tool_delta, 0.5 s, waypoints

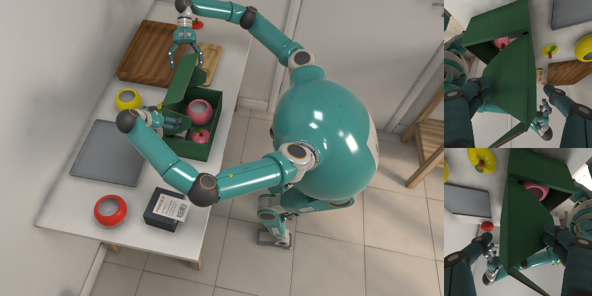R -112 951 1039, 4 66 -75, 99 6 10, 85, tips 0 -52 146, 12 50 147, -12 51 147. L -165 956 788, 35 67 65, -87 -3 49, 85, tips 0 52 145, 12 -50 147, -12 -51 147. Base. Camera 1968, 3 82 57, 100 -3 0

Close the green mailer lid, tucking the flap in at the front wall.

R500545519525508463501t500500500i500500500m500500500 L498455520475508537499t500500500i500500500m500501500 B500500500
